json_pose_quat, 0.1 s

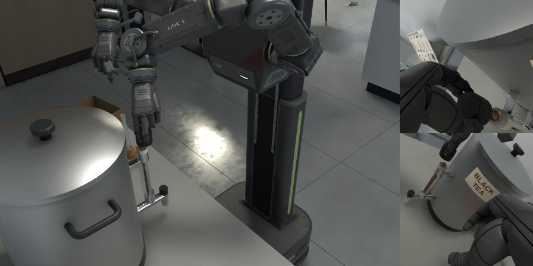R 476 -111 342, 0 1 -100, 75 66 1, 22, tips 13 15 105, 13 63 105, 5 37 62, -8 34 56, -18 33 50. L 555 131 312, 0 0 -100, -59 -81 0, 31, tips 12 -17 104, 20 -60 105, 5 -61 105, -9 -36 47, -18 -35 43. Base. Camera 957 815 875, -52 -62 -59, -74 67 -4
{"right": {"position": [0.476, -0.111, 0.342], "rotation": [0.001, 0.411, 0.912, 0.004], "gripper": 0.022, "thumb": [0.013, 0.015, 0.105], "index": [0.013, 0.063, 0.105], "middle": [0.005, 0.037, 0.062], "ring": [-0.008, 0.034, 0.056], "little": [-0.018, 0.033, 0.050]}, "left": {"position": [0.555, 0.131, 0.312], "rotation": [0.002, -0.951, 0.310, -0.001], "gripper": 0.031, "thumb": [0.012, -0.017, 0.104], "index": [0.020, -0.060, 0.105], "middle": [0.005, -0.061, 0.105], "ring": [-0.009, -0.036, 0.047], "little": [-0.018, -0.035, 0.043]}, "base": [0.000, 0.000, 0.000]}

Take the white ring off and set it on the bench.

{"right": {"position": [0.476, -0.108, 0.342], "rotation": [0.001, 0.411, 0.912, 0.003], "index": [0.012, 0.064, 0.105]}, "left": {"position": [0.549, 0.158, 0.317], "rotation": [0.002, -0.913, 0.407, -0.001], "gripper": 0.016, "thumb": [0.013, -0.032, 0.101], "index": [0.019, -0.053, 0.104], "middle": [0.005, -0.055, 0.103]}}
